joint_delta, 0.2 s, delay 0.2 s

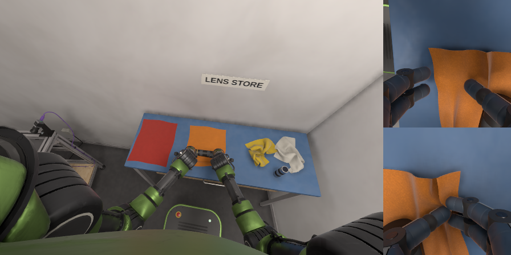R joints -26 -7 84 -24 -42 -141, 438 -78 856, 0 1 -100, -100 -1 0, 0, tips 0 -5 143, 12 7 145, -12 7 145. L joints -28 -9 89 -25 -47 -139, 417 76 871, -2 0 -100, 100 1 -2, 39, tips 0 29 146, 12 -28 147, -12 -28 147. Torso joints 828. Base. Camera 99 12 1818, 51 9 -86, 17 -99 0

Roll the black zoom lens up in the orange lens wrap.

R500500499499501501500t500512494i500491496m500490496 L500508465492523514501t500500500i500500500m500500500 B500500500
